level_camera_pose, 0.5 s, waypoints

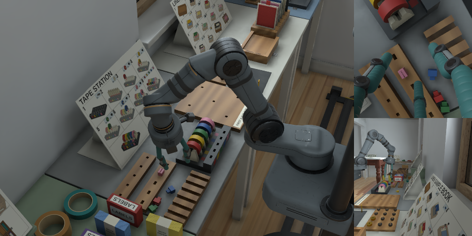R -16 1123 1052, 15 96 22, 95 -9 -29, 70. Base. Camera 1232, -1 67 74, 100 1 0
R496781513515596522595491471070 B500500500

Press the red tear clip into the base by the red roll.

R487791497516596522598487488069
